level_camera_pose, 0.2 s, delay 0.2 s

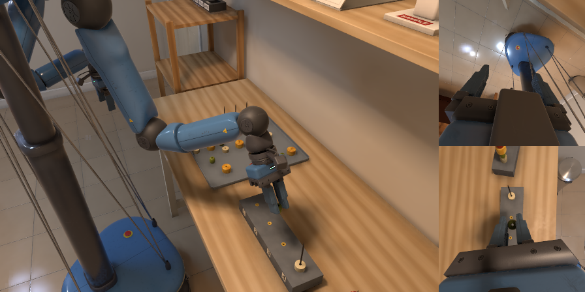R 124 627 579, 27 87 -41, -84 1 -54, 21. L -506 684 1245, 0 100 0, 60 0 -80, 94. Base. Camera 816, -2 60 80, 100 4 0
R531657395527587459416501446021 L374671561500600500560500420094 B500500500

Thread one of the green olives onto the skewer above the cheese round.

R534657390527587458415500447019 L373671561
